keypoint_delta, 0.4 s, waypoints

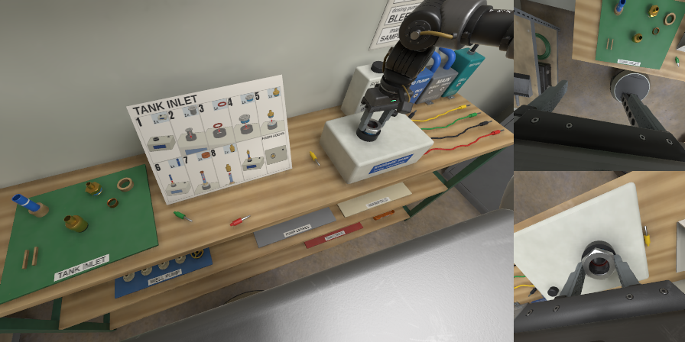R 349 489 515, 0 100 0, -98 0 -21, 52. L -601 261 60, 0 100 0, 95 0 30, 110. Base. Camera 641, 0 82 57, 100 0 0

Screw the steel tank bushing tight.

R500500499479500445521500556 L500500500 B500500500
